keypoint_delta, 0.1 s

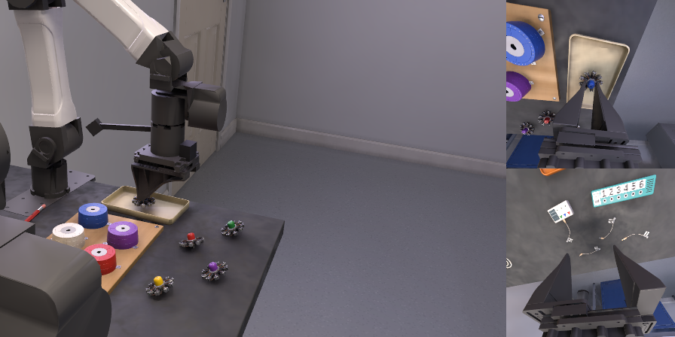R -201 356 252, -4 100 0, 30 1 95, 75. L -154 439 889, 1 100 0, 31 -1 95, 17. Camera 1271, 4 39 92, 99 -10 0

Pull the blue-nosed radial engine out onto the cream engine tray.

L499502500504500515495500486
